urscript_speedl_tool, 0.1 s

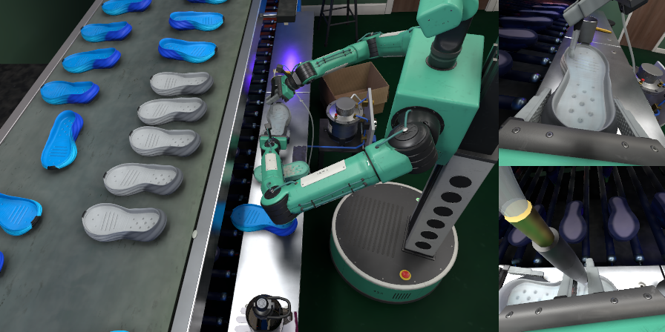R -32 1113 1237, -77 64 0, -1 -1 100, 15. L -10 1198 1116, 13 40 91, 99 1 -15, 97. Base. Camera 1920, -8 78 62, 99 11 0

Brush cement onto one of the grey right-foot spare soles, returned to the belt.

speedl(in_tool([-0.102, 0.041, -0.144, 0.00, 0.00, 0.00]), a=5) # right
rq_move(254) # right
speedl(in_tool([0.002, 0.002, 0.002, 0.00, 0.00, 0.00]), a=5) # left
rq_move(45) # left
set_base([0.000, 0.000, 0.00])
